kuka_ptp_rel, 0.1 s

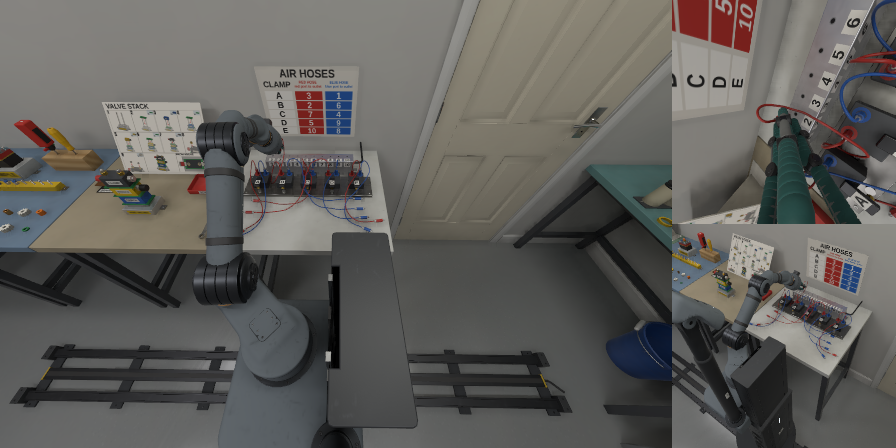R joints 43 43 48 73 -15 16 40, 203 -774 974, 0 -72 -69, -86 35 -37, 15. Torso joints 721. Base. Head -89 52. Camera -59 94 1548, 1 -62 -79, -100 -1 0

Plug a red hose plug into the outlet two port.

PTP_REL {A1 -0.11, A2 0.14, A3 0.24, A4 -0.02, A5 -0.01, A6 -0.25, A7 0.12}
GRIP(0.4)
